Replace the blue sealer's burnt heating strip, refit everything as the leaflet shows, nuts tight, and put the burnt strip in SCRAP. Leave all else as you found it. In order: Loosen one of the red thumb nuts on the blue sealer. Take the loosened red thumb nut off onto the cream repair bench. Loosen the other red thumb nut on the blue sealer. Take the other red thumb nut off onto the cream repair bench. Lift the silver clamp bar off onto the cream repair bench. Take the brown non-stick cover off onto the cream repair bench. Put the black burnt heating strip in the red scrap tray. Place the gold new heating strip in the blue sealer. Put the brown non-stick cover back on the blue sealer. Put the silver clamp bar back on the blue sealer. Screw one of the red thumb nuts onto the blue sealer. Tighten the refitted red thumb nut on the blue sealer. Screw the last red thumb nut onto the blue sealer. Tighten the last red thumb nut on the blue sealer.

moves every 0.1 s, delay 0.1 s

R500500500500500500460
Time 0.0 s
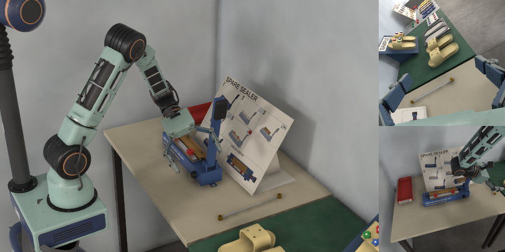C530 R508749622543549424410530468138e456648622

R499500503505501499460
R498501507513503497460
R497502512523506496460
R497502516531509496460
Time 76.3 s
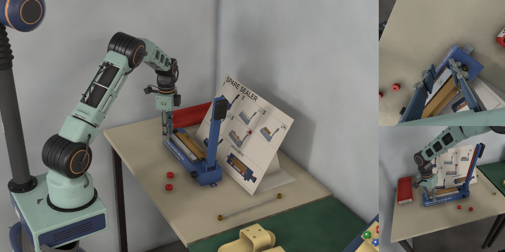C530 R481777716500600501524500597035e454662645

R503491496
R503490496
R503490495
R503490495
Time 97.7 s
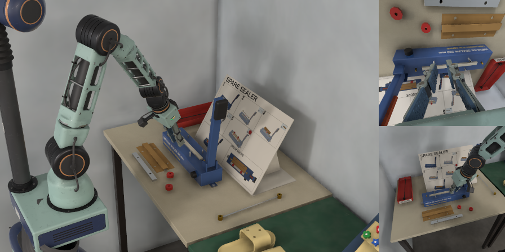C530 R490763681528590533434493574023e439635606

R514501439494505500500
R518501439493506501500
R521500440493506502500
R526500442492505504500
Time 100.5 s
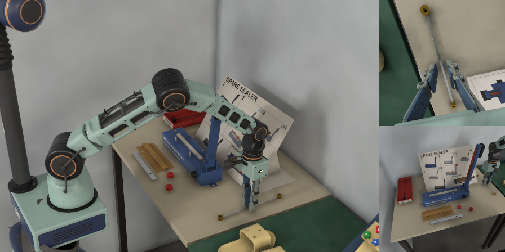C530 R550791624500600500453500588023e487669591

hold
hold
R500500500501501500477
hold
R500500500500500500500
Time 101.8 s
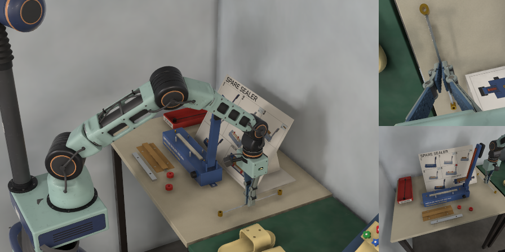C530 R550786624501600501453500588003e486667590

R495461498500502500500
R482458496500505500500
R465464493500509501500
R451476492500515501500e460464494
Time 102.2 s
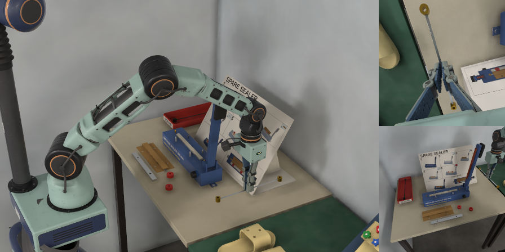C530 R548773624501600501455500589003e478657589

R442490493500519501500e459468498
R439499499500524501500e460473505
R438501508500529502500
R440501518500532502500
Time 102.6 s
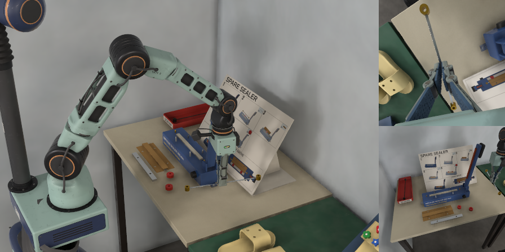C530 R526765621502600501478500598003e459642589

R445501527500535501500
R451501536501537501500
R457500544501538501500
R463500550501537501500
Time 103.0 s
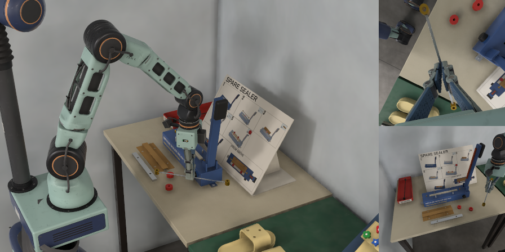C530 R498765633501600500536499593003e444636596

R469500554501535501500
R477500557501532501500
R484500561501528501500
R491500563501521501500e515513529
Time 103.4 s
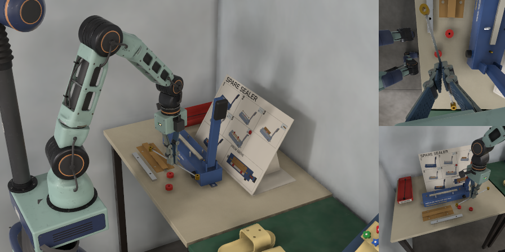C530 R485765656501600499578500562003e442636606

R499500563501513500500e518517531
R509500561501507500500
R518501559
R527505549502501499500
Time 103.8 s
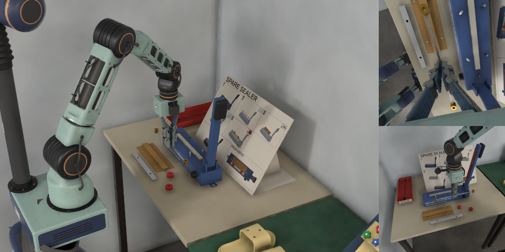C530 R484765683500600499590501543003e450644621

R534511536
R532514522
R524513511
R514509504
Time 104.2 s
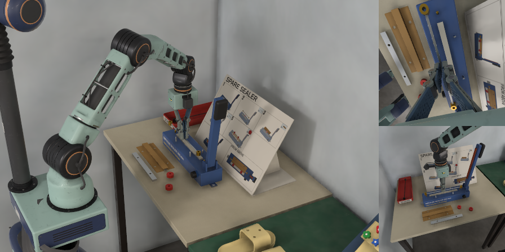C530 R497769700500600500591501543003e459656633

R507504500
R502501499500500500500
hold
hold
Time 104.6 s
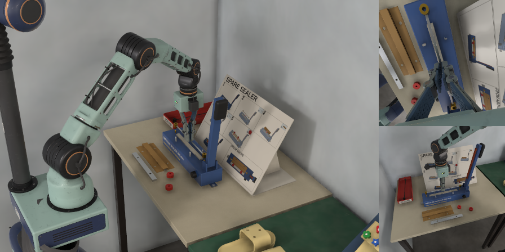C530 R501771701500600500590500543003e461659634

R500504500
R500507500500499500500
R500508500
R500506500
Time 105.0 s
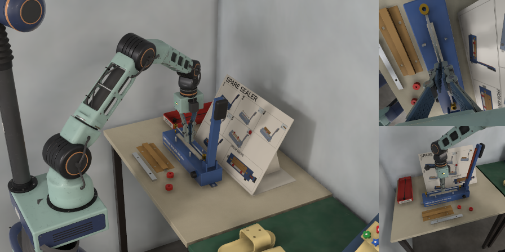C530 R501773701500600500590500543003e462660635

R500505500
R500505500
R500505500
R500505500
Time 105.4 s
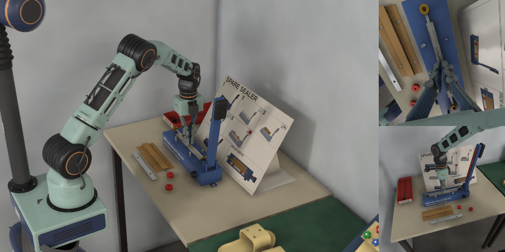C530 R501775701500600500590500543003e462661636

R500503500
hold
hold
hold
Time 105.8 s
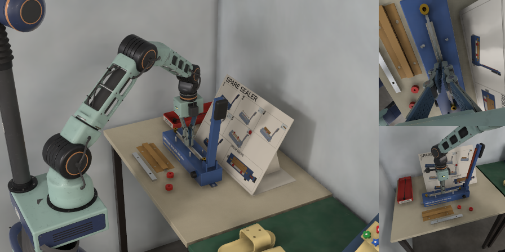C530 R501777701500600500590500543003e463661636

R500500500500500500528
hold
hold
hold
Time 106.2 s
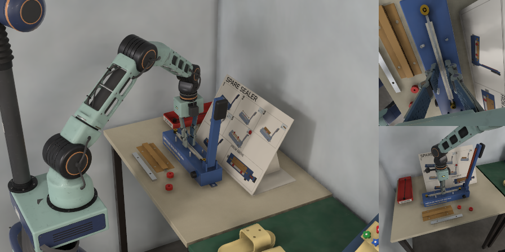C530 R501777701500600500590500543024e463661636

hold
hold
R500495500
R500486500e500495494
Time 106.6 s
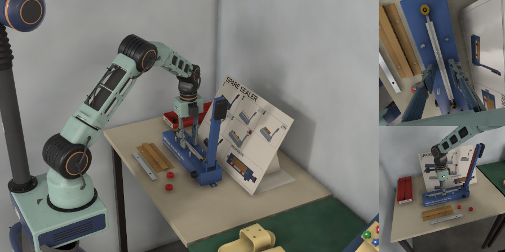C530 R501777701500600500590500543034e463661636

R492480500
R479481502
R463486504
R452493505
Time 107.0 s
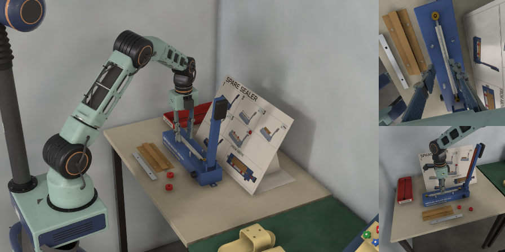C530 R495769702500600500590500543034e460657634

R450498505
R456500504
R465501503
R475501502
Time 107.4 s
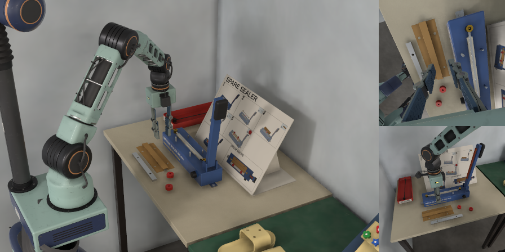C530 R474768704501600500590499543034e450651634

R486501501
hold
R499501500
hold
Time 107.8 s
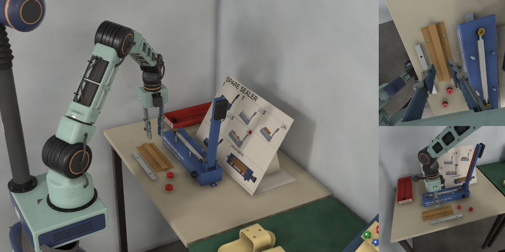C530 R469768704500600500590500543034e447649634

hold
R500509500
R500519500
R499529500e508511509
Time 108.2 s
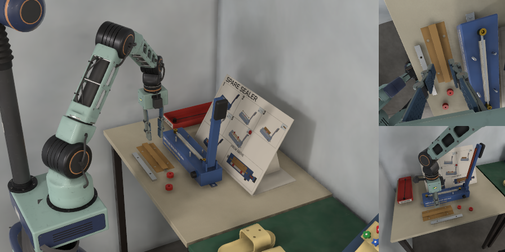C530 R469771704500600500590500543034e447650635

R499534500e510514512
R499533500
R499527500
R499519499
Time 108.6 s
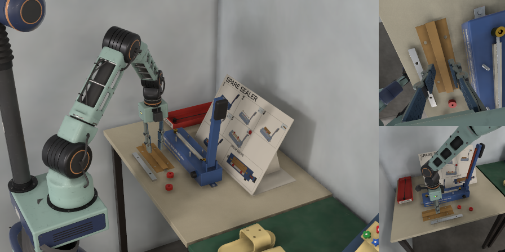C530 R469783704500600500590500543034e451656640

R500512499
R500508500
R500507500
R500505500
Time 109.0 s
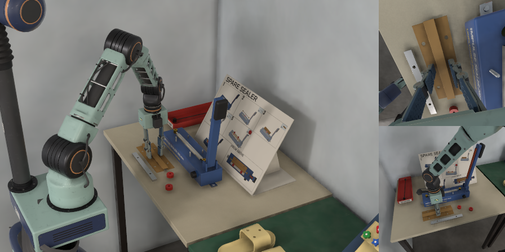C530 R468790704500600500590500543034e452659643

hold
hold
R500500500500501500466
hold
hold
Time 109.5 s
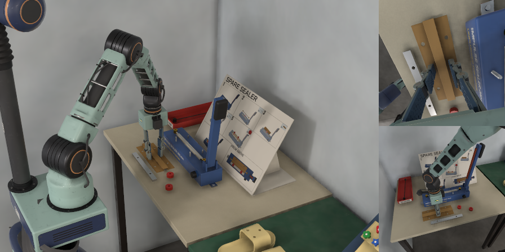C530 R468791704500600500590500543033e452659644

hold
hold
hold
R500498500
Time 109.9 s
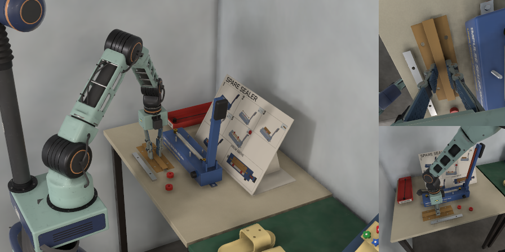C530 R468791704500600500591500542021e452659644

R500490500
R500479500
R500468500
R502460499
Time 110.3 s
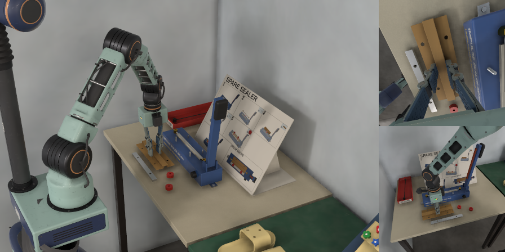C530 R469788704500600500591500542021e451657642

R513455498
R528456497e505489480
R544472495e516500487
R555490494e523510495
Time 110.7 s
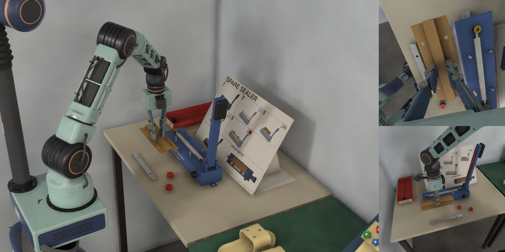C530 R474768703500600500591499542021e449650633

R556501494
R548506495
R531511497
R517513498
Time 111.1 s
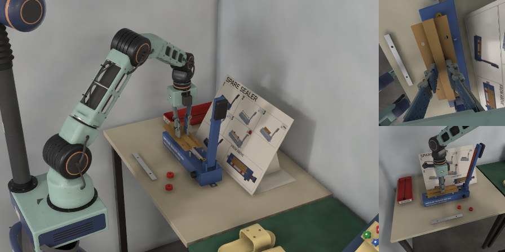C530 R497766701499600500590501543021e459656632

R507509499
hold
hold
hold
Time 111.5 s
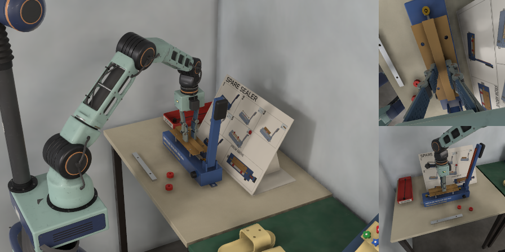C530 R502770700500600500590500543021e462658633

R500503501
R500507501
R500507500
R499506500
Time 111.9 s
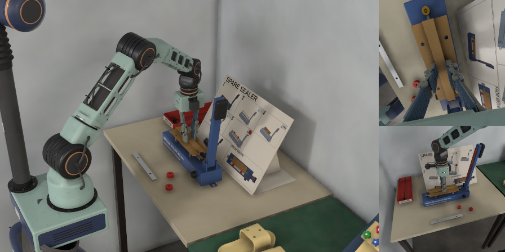C530 R502771700500600500590500543021e462659634

R499505500
R500505500
hold
hold
